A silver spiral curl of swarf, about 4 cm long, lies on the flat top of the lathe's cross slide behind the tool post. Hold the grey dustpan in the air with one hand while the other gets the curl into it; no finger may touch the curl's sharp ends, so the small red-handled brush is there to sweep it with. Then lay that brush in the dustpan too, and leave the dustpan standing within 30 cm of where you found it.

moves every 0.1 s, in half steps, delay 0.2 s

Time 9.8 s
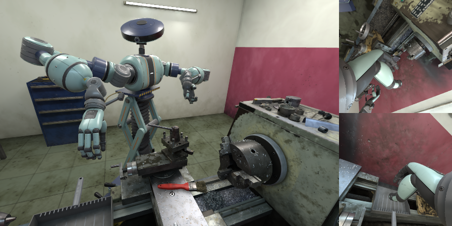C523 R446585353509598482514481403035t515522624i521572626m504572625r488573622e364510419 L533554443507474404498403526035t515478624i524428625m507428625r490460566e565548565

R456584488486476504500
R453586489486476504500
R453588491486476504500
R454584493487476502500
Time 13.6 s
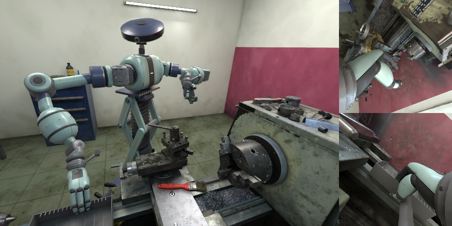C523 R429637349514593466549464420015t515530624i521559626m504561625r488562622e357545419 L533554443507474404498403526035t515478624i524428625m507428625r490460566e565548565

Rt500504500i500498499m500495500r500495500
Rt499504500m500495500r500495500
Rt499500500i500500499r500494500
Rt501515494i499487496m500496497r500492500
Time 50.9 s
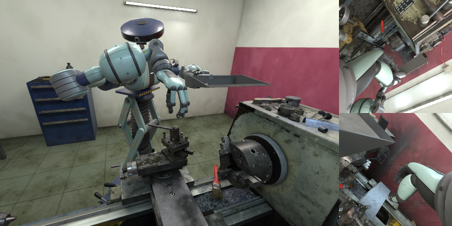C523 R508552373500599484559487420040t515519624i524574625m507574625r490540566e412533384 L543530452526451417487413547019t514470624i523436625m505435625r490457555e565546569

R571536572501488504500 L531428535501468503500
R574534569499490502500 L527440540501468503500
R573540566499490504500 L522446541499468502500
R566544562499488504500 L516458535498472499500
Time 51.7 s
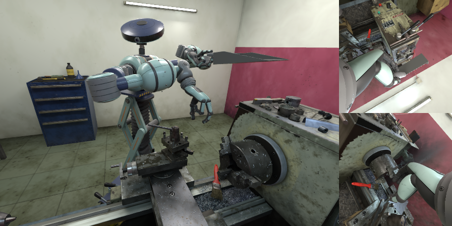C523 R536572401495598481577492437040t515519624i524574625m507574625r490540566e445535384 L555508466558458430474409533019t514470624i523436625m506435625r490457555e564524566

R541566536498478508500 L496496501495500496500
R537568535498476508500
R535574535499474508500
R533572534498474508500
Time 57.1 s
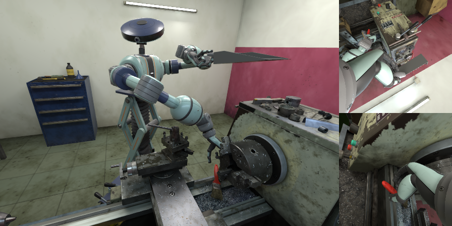C523 R561632405484594471595507471040t515519624i524574625m507575625r490540566e477540398 L555509466558457431473410534019t514469624i523436625m505435625r490457555e564524566

hold
hold
hold
hold
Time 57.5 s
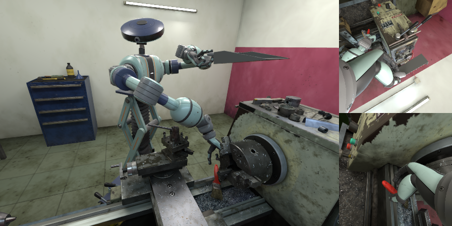C523 R562632405485595471596507471040t515519624i524574625m507575625r490540566e477540398 L555508466558457431473410534019t514469624i523436625m506435625r490457555e564524566

hold
hold
hold
hold
hold
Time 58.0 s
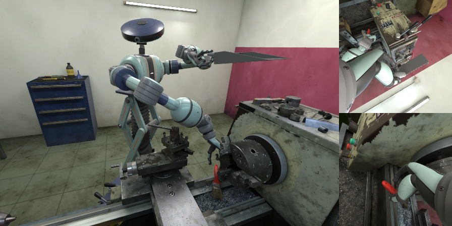C523 R562632405485595471596507471040t515519624i524574625m507575625r490540566e477540398 L555508466558457431473410534019t514469624i523436625m506435625r490457555e564524566

L496496501
hold
R495498503499500502500t500502500m500499500
R497504503496504507500t500504500
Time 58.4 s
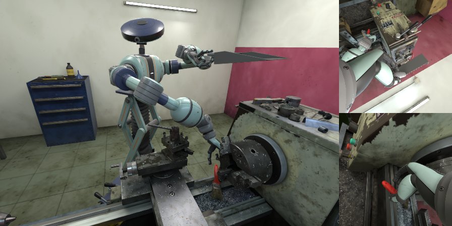C523 R562632405485595471596507471040t515519624i524574625m507575625r490540566e477540398 L555508466558457431473410534019t514469624i523436625m506435625r490457555e564524566

R501510504492506512500t500510499i500497500m499496500r500501498
R502514507491506516500t500501500i500501500m499500500r500501500
R501516504491506516500t500498500i500499500m500500501r500500501
R499518502493504508500m500501500
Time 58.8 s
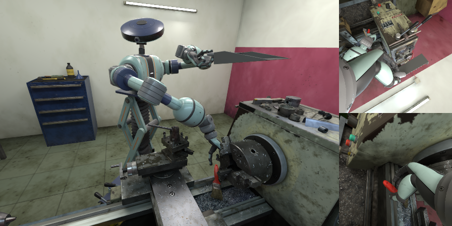C523 R562634405476591467594513468032t515525624i523573625m506572625r490541565e483541402 L555508466558457431473410534019t514469624i523436625m506435625r490457555e564524566

R499518497497502503500
R499516496
R499514497
R497508501
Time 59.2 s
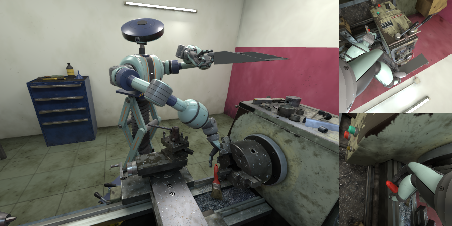C523 R563639404471589465592516465036t515521624i523572625m506573625r490540566e486544405 L555509466558457431473410534019t514469624i523436625m506435625r490457555e564524566

hold
hold
Rt500501500m500499500
Rt500504500i500496500m500496500
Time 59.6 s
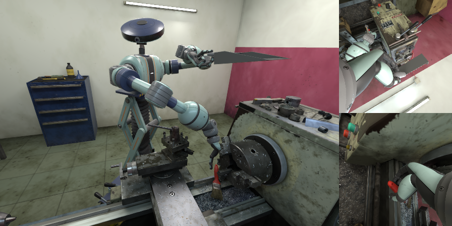C523 R563640404471589465592516465036t515521624i523572625m506573625r490540566e486545405 L555509466558457431473410534019t514469624i523436625m506435625r490457555e564524566

hold
R496498501t500504500i500496500m500496500 Lt506464483i498515495
Rt500503500i500496500m500496500
Rt500503500m500496500
Rt500503500i500496500m500496500
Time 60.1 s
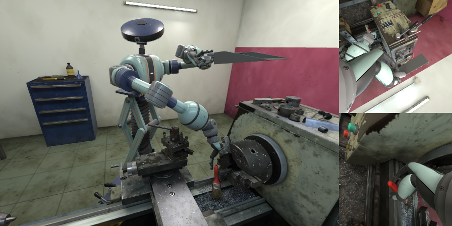C523 R563640404471589465592516465027t515526624i523568625m506568625r490540566e486545405 L555508466558457431473410534019t515470624i523436625m506435625r490457555e564524566

Rt500503500i500496500m500496500
Rt500504500m500496500
Rt500499500i500496500m500501500
Ri500496500
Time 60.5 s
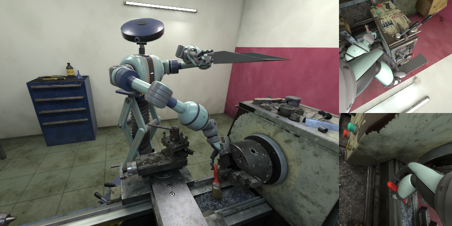C523 R563640404471589465592516465020t515528624i523563625m506564625r490540566e486545405 L555508466558457431473410534019t515470624i523436625m506435625r490457555e564524566

hold
Ri500496500
Ri500496500
Ri500496500
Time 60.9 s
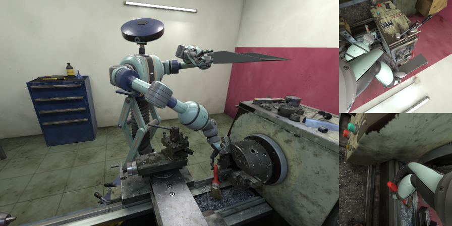C523 R563640404471589465592516465020t515527624i524559625m506565625r490540566e486545405 L555508466558457431473410534019t515470624i523436625m506435625r490457555e564524566

Rt500505499i500499499m500498499
Rt501511498i499498499m500496499r500500497
Rm500496499
Rt501509498i499495498r500500497
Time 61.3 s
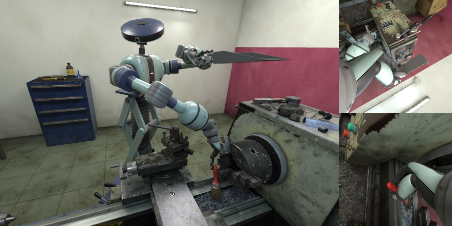C523 R563640404471589465592516465018t515527624i524557625m506564625r490540566e486545405 L555508466558457431473410534019t515470624i523436625m506435625r490457555e564524566

Rt501510497i499493497m500495498r500500497
Rt501512497i499492497m500494498
Ri499493498r500500497
Rt501513497m500494498r500501497
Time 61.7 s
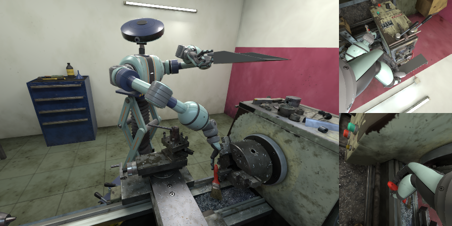C523 R563640404471589465592516465016t515530624i524557625m506564625r490540562e486545405 L555508466558457431473410534019t515470624i523436625m506435625r490457555e564524566

Ri498493498
Rr500501497
hold
hold
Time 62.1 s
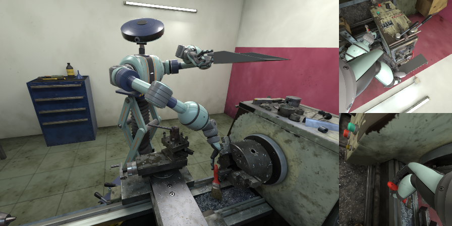C523 R563640404471589465592516465015t515530624i524557625m506563625r490541558e486545405 L555508466558457431473410534019t515470624i523436625m506435625r490457555e564524566

R496498501r500501499
hold
hold
hold
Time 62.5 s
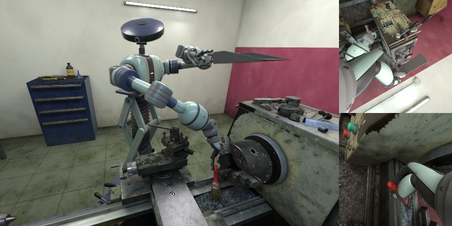C523 R563640404471589465592516465015t515530624i523558625m506563625r490542556e486545405 L555508466558457431473410534019t515470624i523436625m506435625r490457555e564524566

Lt504464482
R495496503
R494490504
R494484506
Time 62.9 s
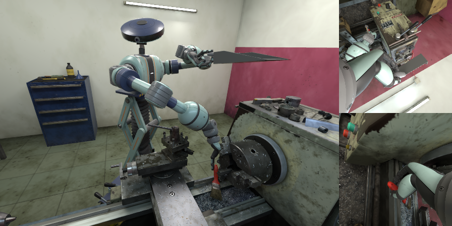C523 R563640404471589465592516465015t515530624i523558625m506563625r490542556e486545405 L555508466558457431473410534019t515470624i523436625m506435625r490457555e564524566

R493478508
R492476510
R492476510
R493478508t501514496i499492497m499493497r500501500
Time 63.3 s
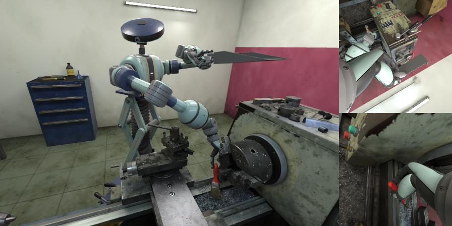C523 R563637405472589465592516465015t515530624i523557625m506563625r490542556e486543405 L555509466558457431473410534019t515470624i523436625m506435625r490457555e564524566

R494484504
hold
Rt502515495
Rt501516495i498493498m500491497
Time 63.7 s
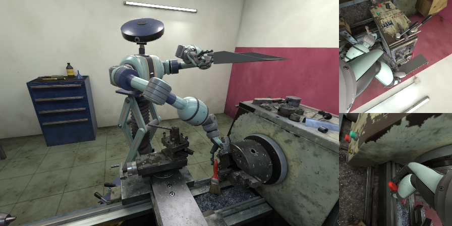C523 R562634406471589465592516465014t515530624i524556625m506563625r490543556e485541404 L555508466558457431473410534019t515470624i523436625m506435625r490457555e564524566

hold
Ri498492497
hold
hold
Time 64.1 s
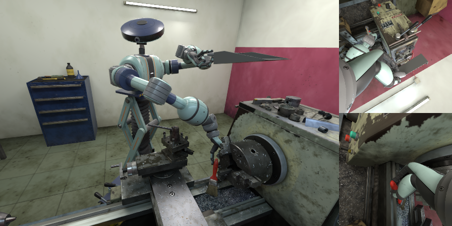C523 R562634406471589465592516465013t516531624i523556625m505563625r490543556e485541404 L555509466558457431473410534019t515470624i523436625m506435625r490457555e564524566

hold
Rt500517495m500491496
hold
Ri499492497m500490496
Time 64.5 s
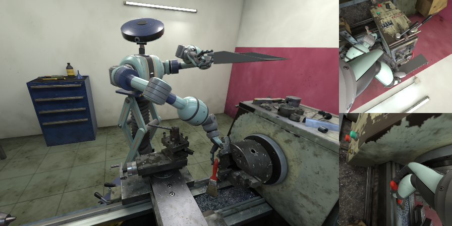C523 R562634406471589465592516465013t516531624i523555625m505563625r490543556e485541404 L555508466558457431473410534019t515470624i523436625m506435625r490457555e564524566

Rt500518494
hold
hold
hold
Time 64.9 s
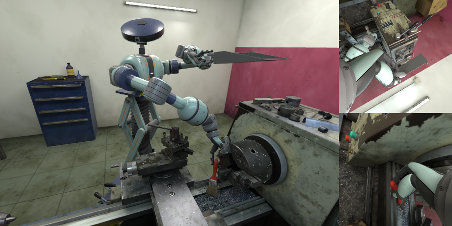C523 R562634406471589465592516465013t516531624i524555625m505563625r490543556e485541404 L555508466558457431473410534019t515470624i523436625m506435625r490457555e564524566

hold
hold
hold
hold
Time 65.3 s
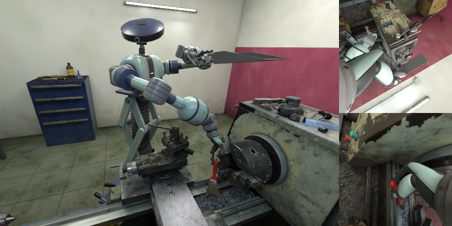C523 R562634406471589465592516465013t516531624i524555625m505563625r490543556e485541404 L555508466558457431473410534019t515470624i523436625m506435625r490457555e564524566

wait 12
Rt499518494
hold
hold
hold
hold
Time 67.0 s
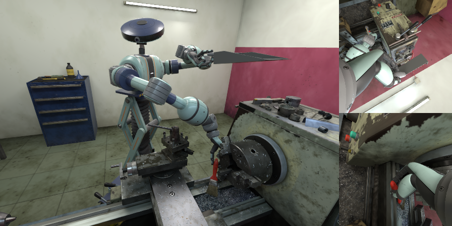C523 R562634406471589465592516465013t515531624i524555625m505563625r490543556e485541404 L555508466558457431473410534019t515470624i523436625m506435625r490457555e564524566

hold
hold
hold
hold
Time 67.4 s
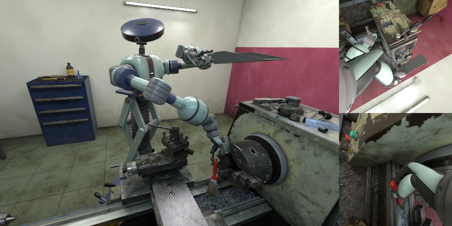C523 R562634406471589465592516465013t515531624i524555625m505563625r490543556e485541404 L555508466558457431473410534019t515470624i523436625m506435625r490457555e564524566

hold
hold
hold
hold
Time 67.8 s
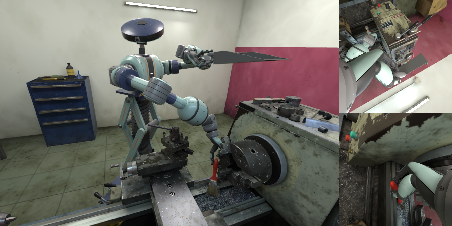C523 R562634406471589465592516465013t515531624i524555625m505563625r490543556e485541404 L555508466558457431473410534019t515470624i523436625m506435625r490457555e564524566

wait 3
Rm500489495
hold
hold
Li499514496m499519492
hold
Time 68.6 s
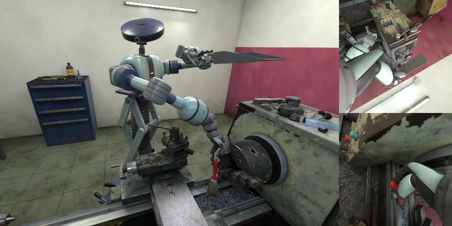C523 R562634406471589465592516465013t515531624i524555625m506563625r490543556e485541404 L555508466558457431473410534019t515470624i523436625m506435625r490457555e564524566

hold
hold
Lt504465483m499518492
hold
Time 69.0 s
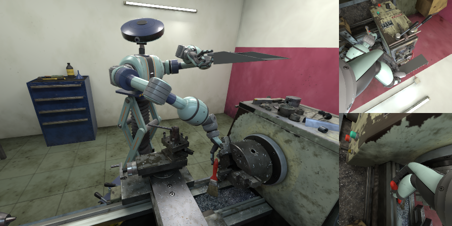C523 R562634406471589465592516465013t515531624i524555625m506563625r490543556e485541404 L555508466558457431473410534019t515470624i524436625m507435625r490457555e564524566

hold
Lt504466484i498513496
hold
hold
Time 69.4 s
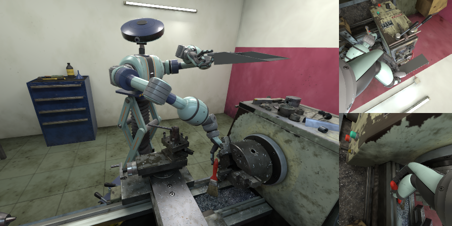C523 R562634406471589465592516465013t515531624i524555625m506563625r490543556e485541404 L555508466558457431473410534019t515470624i524436625m507435625r490457555e564524566

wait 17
Lt505466484
hold
hold
hold
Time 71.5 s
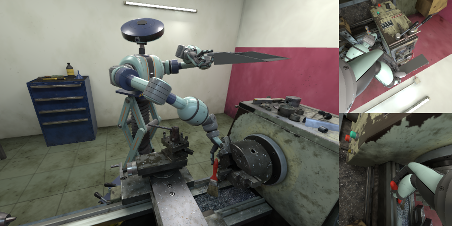C523 R562634406471589465592516465013t515531624i524555625m506563625r490543556e485541404 L555508466558457431473410534019t515470624i525436625m507435625r490457555e564524566

hold
hold
hold
hold
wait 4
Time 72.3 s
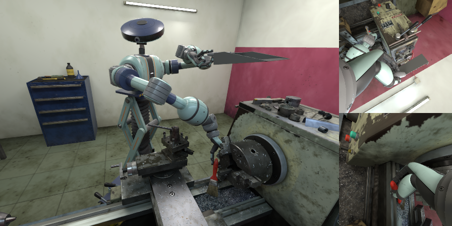C523 R562634406471589465592516465013t515531624i524555625m506563625r490543556e485541404 L555508466558457431473410534019t515470624i525436625m507435625r490457555e564524566

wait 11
Lt506466484i497513496
hold
hold
hold
hold
Lt505465483i498514496
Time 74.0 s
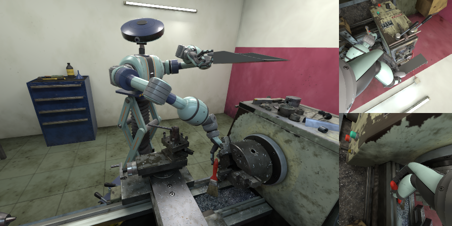C523 R562634406471589465592516465013t515531624i524555625m506563625r490543556e485541404 L555509466558457431473410534019t516470624i524436625m507435625r490457555e564524566

hold
hold
hold
hold
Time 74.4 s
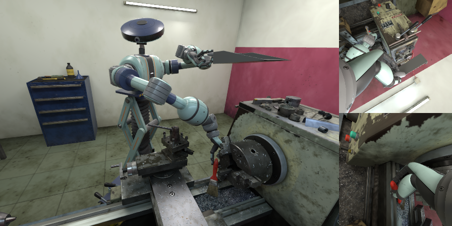C523 R562634406471589465592516465013t515531624i524555625m506563625r490543556e485541404 L555508466558457431473410534019t516470624i524436625m507435625r490457555e564524566

Rt498517494i497492497m500488494
hold
Lt504466484
hold
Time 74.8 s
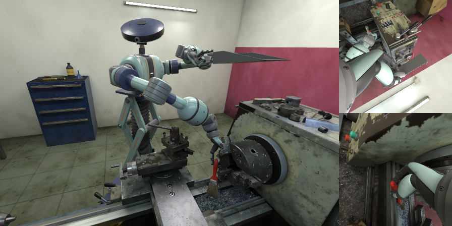C523 R562634406471589465592516465013t515531624i523555625m506563624r490543556e485541404 L555508466558457431473410534019t516470624i524436625m507435625r490457555e564524566

hold
Rt501519494i499494497m500489495
hold
hold
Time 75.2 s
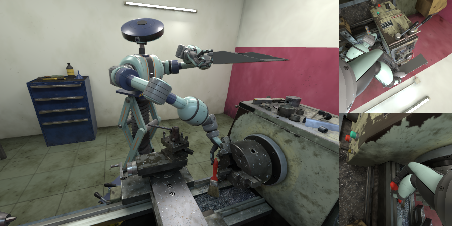C523 R562634406471589465592516465013t514530624i523554625m506562624r490543556e485541404 L555508466558457431473410534019t516470624i524436625m507435625r490457555e564524566

R492488510e515502513
R490476518e515490513
R490464524e511490510
R487458527e508488507 Le503514505
